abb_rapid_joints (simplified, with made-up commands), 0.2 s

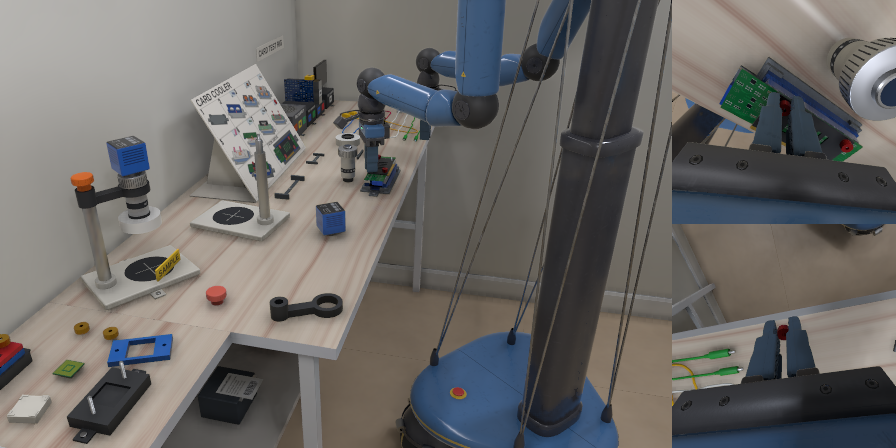R joints -22 13 78 0 -91 -17, 487 -54 57, 0 0 -100, -62 78 0, 12. L joints 6 -10 106 0 -96 -121, 371 246 62, 0 0 -100, 90 -43 0, 12. Torso joints 839. Base. Camera -806 1163 646, 74 -50 -45, -57 -82 -2
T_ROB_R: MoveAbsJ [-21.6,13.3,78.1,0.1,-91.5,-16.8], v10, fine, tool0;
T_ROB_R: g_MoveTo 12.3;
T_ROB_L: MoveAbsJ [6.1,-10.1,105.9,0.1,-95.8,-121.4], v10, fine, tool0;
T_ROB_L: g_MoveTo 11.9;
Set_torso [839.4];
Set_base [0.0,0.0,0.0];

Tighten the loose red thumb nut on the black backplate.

T_ROB_R: g_MoveTo 0.2;
T_ROB_L: MoveAbsJ [6.1,-10.1,105.8,0.1,-95.8,-148.9], v10, fine, tool0;
T_ROB_L: g_MoveTo 0.0;
